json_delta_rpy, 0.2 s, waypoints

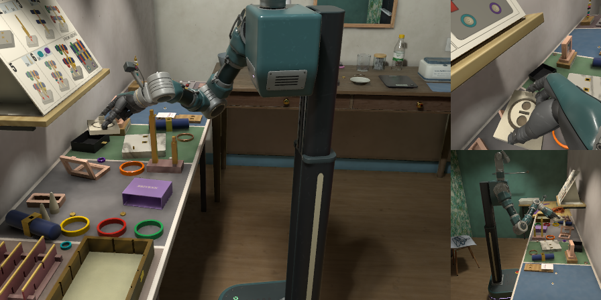R 539 -114 201, 77 20 -61, 21 -98 -6, 59, tips 15 -4 125, 15 95 127, 6 45 63, -10 43 56, -22 41 51. Base. Camera 326 1226 707, -11 -90 -42, -99 12 0

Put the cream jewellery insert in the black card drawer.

{"arm": {"position": {"x": 0.3, "y": -51.5, "z": 9.3}, "rotation": {"roll": 0.1, "pitch": 0.1, "yaw": -4.0}, "grip": 0.46, "thumb": {"thumb_x": 0.4, "thumb_y": 5.1, "thumb_z": 1.0}, "index": {"index_x": 0.0, "index_y": -4.5, "index_z": 0.9}, "middle": {"middle_x": 0.0, "middle_y": 0.0, "middle_z": -0.1}, "ring": {"ring_x": -0.1, "ring_y": 0.3, "ring_z": -0.2}, "little": {"little_x": 0.8, "little_y": -0.9, "little_z": 0.6}}, "base": {"forward": -0.1, "left": -0.1, "turn_left": 0.0}}
